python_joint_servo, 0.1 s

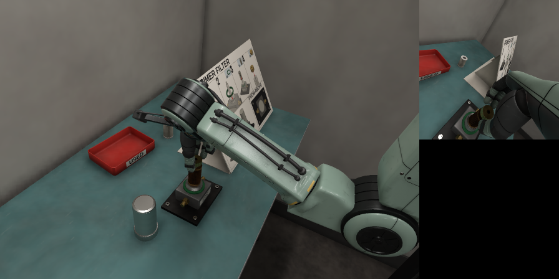R joints 8 -1 114 -39 -106 74, 450 -172 151, 1 0 -100, -8 -100 0, 36, tips 20 28 149, 31 83 150, 8 83 150, -14 48 79. Torso joints 825. Camera 326 337 636, 14 -77 -63, -96 -25 9
arm.servo_j([0.131, -0.015, 1.986, -0.677, -1.849, 1.285])
arm.gripper.move(0.036)
arm.move_thumb(0.020, 0.028, 0.149)
arm.move_index(0.031, 0.083, 0.150)
arm.move_middle(0.008, 0.083, 0.150)
arm.move_ring(-0.014, 0.048, 0.079)
torso.move(0.825)

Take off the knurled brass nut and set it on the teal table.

arm.servo_j([0.129, -0.002, 1.973, -0.684, -1.876, 1.305])
arm.move_thumb(0.019, 0.028, 0.149)
arm.move_index(0.031, 0.084, 0.150)
arm.move_ring(-0.014, 0.049, 0.079)
